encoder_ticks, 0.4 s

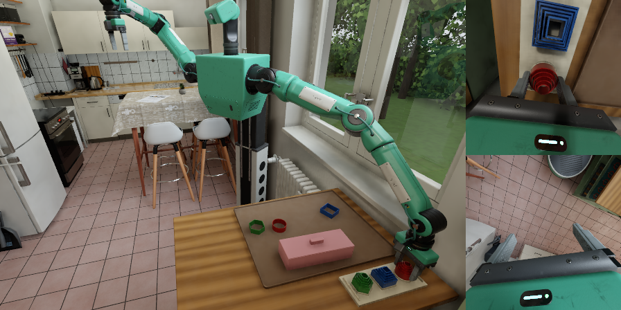R joints 5 128 23 103 -45 104 -154, 396 -419 709, 0 0 -100, 0 100 0, 110. L joints 13 79 -71 35 -44 51 -99, 218 910 40, -1 0 -100, -58 -81 1, 50. Torso joints 854. Base. Camera 996 850 757, -66 -60 -45, -66 75 -2
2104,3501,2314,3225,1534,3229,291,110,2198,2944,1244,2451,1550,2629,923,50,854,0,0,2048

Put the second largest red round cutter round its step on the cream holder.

2103,3501,2314,3225,1534,3229,291,110,2198,2944,1244,2452,1549,2629,924,62,854,0,0,2048
